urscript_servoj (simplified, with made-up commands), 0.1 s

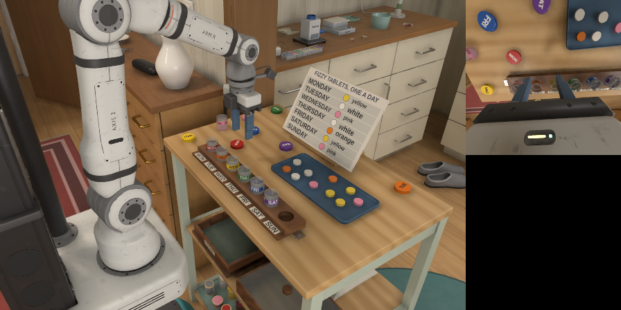R joints -9 -1 120 -1 61 9, 430 57 106, 0 -1 -100, 0 -100 1, 51. Torso joints 319. Base. Camera -87 -713 627, 45 71 -54, 84 -54 -2
servoj([-0.1587, -0.0130, 2.0896, -0.0114, 1.0650, 0.1599])
rq_move(137)
set_torso([0.319])
set_base([0.000, 0.000, 0.0000])

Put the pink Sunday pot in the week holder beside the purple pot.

servoj([-0.2800, 0.0548, 2.0293, -0.0029, 1.0550, 0.2769])
set_base([0.000, 0.000, -0.0001])
